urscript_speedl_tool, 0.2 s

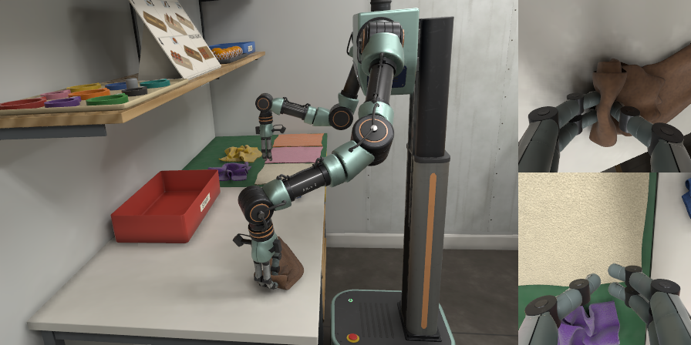R 1 526 1741, 0 100 0, -17 0 -99, 8, tips 0 -13 145, 12 12 147, -12 11 146. L -11 609 934, 11 97 20, 44 -23 87, 10, tips 0 14 146, 12 -12 147, -12 -14 147. Base. Camera 630, -2 32 95, 100 7 0

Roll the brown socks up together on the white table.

speedl(in_tool([0.000, 0.000, 0.000, 0.00, 0.00, 0.00]), a=5) # right
rq_move(240) # right
set_thumb([0.000, 0.000, 0.000]) # right
set_index([0.000, 0.000, 0.000]) # right
set_middle([0.000, 0.000, 0.000]) # right
speedl(in_tool([0.002, 0.005, 0.005, -0.13, 0.05, 0.01]), a=5) # left
rq_move(255) # left
set_thumb([0.000, -0.017, -0.003]) # left
set_index([0.000, 0.017, 0.001]) # left
set_middle([0.000, 0.012, 0.001]) # left
set_base([0.000, 0.000, 0.00])
